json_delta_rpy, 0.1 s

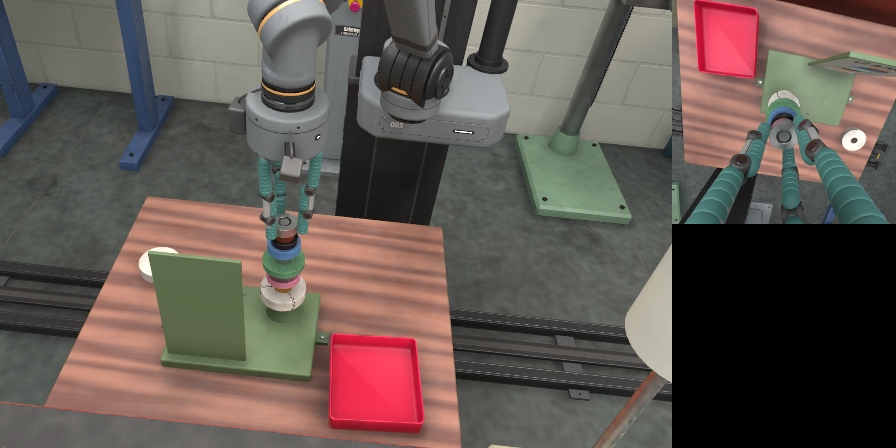R 527 -194 941, 0 0 -100, 80 -60 0, 37. Base. Camera 1136 -118 1499, -74 0 -67, -7 99 8

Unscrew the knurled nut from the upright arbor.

{"arm": {"position": {"x": 0.0, "y": 0.0, "z": -1.0}, "rotation": {"roll": 0.0, "pitch": 0.0, "yaw": 12.3}, "grip": 0.20}}
